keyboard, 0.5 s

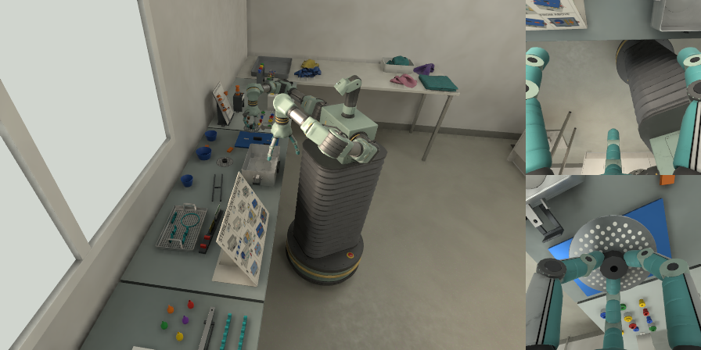R -53 974 1722, -3 100 2, -49 -3 87, 25, tips 0 -20 146, 19 11 146, -17 10 146. L 95 800 1187, 0 100 0, -35 0 94, 142, tips 0 82 147, 71 -41 147, -71 -41 147. Base. Camera 1143, 1 63 78, 100 -2 0

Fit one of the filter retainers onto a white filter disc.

R> d39 f4 s106 i1 q42 l1 x15
